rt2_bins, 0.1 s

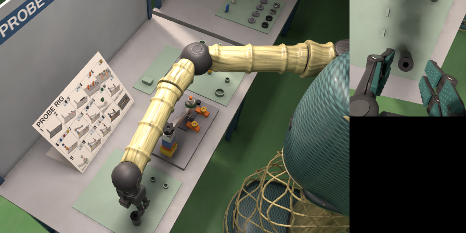R 641 390 147, -2 -1 -100, -98 20 2, 53. Base. Camera 401 727 1281, 16 -53 -83, -95 -31 1

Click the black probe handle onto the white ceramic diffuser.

0 128 132 118 128 128 128 134 128 128 128
